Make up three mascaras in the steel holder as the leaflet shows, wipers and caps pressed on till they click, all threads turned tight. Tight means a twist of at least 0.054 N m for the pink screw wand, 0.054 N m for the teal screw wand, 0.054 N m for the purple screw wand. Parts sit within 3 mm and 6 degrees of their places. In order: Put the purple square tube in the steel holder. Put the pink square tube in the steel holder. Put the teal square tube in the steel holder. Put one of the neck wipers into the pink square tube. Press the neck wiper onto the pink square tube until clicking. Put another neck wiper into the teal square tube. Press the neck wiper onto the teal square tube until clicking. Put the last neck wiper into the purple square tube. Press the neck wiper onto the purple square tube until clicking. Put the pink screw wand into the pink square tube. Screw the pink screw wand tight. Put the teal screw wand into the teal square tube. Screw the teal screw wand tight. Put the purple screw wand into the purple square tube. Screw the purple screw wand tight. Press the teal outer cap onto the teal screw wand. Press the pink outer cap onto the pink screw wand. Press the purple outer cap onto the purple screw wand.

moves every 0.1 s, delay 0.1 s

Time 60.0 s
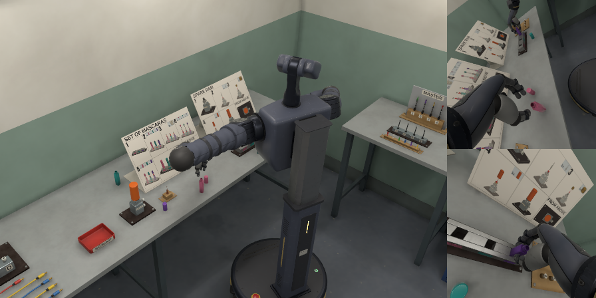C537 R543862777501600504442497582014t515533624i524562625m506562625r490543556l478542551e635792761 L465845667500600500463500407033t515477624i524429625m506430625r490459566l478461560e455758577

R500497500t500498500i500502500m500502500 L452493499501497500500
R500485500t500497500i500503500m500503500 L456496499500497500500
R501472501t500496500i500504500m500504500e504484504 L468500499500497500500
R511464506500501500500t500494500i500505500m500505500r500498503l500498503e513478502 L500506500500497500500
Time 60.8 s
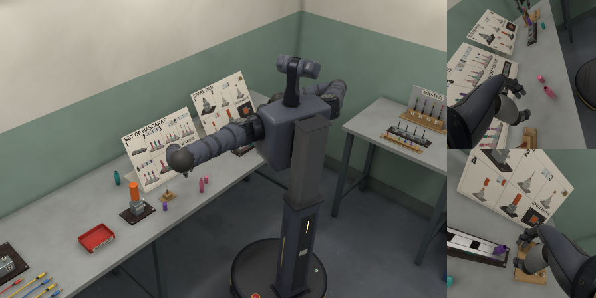C537 R554845783501600504446498584030t515525624i524569625m506569625r490540561l478540555e649780759 L457847666500600500472500404033t515477624i524429625m506430625r490459566l478461560e455758577

R545487526498504500500r500500502l500500502 L530507502
R545489525498504500500r500500502 L517505501
R545489525499504500500r500500502
R545489525499504500500r500500502l500500502
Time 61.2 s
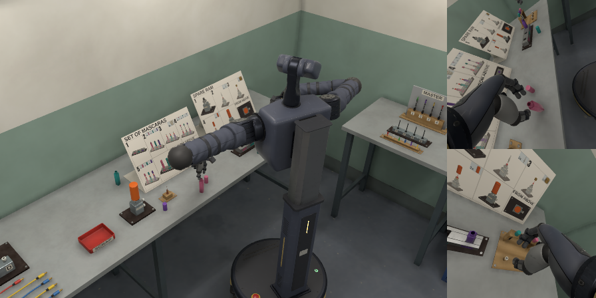C537 R571840793500600501450499587031t515524624i523570625m506569625r490540563l478540557e661776753 L467850667500600500474500403033t515477624i524429625m506430625r490459566l478461560e454758578

R542490523499503500500r500500502
R535492519500502500500l501500501
R526494515500502500500l501499501
R514497509
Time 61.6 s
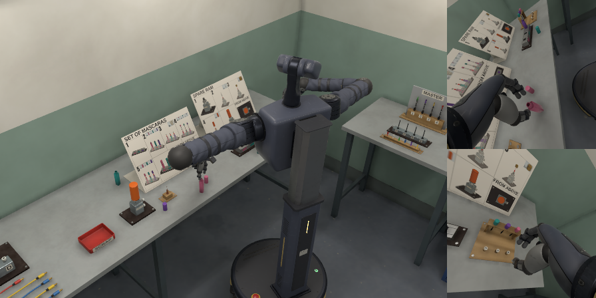C537 R590835804500600501454500589031t515524624i523570625m506569625r490540566l478540559e672772744 L468850667500600500474500403033t515477624i524429625m506430625r490459566l478461560e454758578

R505499503
hold
hold
L500504499
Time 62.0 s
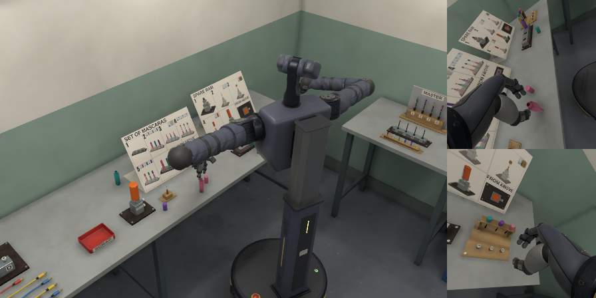C537 R592835805500600500455500589031t515524624i523570625m506569625r490540566l479539560e672772744 L467850667500600500474500403033t515477624i524429625m506430625r490459566l478461560e454758578

L500509499500501500500
L500518499
L500524500
L500524500
